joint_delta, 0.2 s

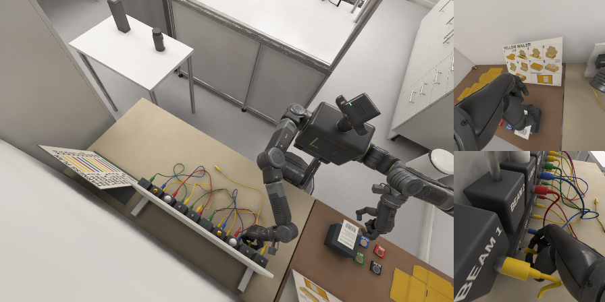R joints 110 2 -112 51 -107 88 -25, 714 -103 41, 50 10 -86, -6 -99 -15, 1, tips 16 35 106, 19 57 108, 7 45 62, -10 43 56, -22 41 51. L joints 147 44 -92 108 -88 100 -79, 471 178 321, 16 -23 -96, -82 -58 0, 12, tips 17 -28 107, 17 -66 108, 6 -43 74, -10 -40 66, -21 -39 59. Torso joints 173. Base. Camera 848 -255 1105, -42 -16 -89, -51 85 9

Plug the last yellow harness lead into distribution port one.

R496491500475500495487499t504519488i504481487m500500500r500499500l501499500 L499500500499499499499501t500500500i500500500m500499500r500501499l500500499 B500500500
